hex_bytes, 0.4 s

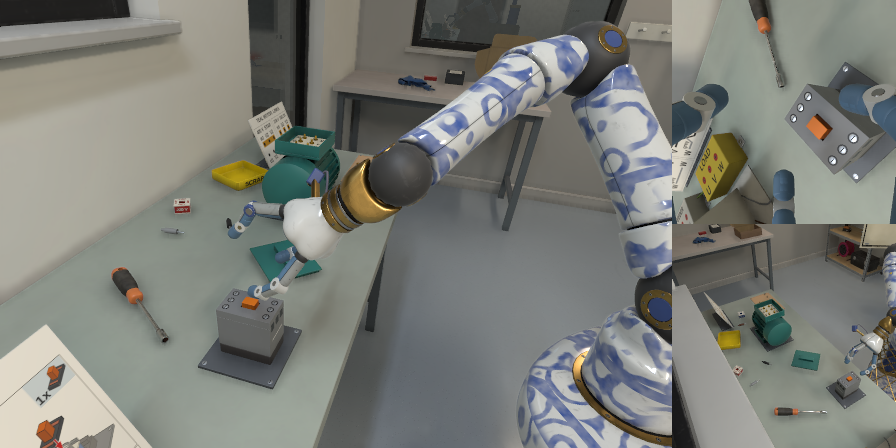R -92 358 505, -71 67 21, 64 74 -21, 86, tips 0 -51 147, 44 25 147, -44 25 147. Base. Camera 536, 3 50 87, 100 -6 0

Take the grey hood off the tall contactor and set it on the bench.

79894D97D8017D17E860F800800800800800800800800800800800800
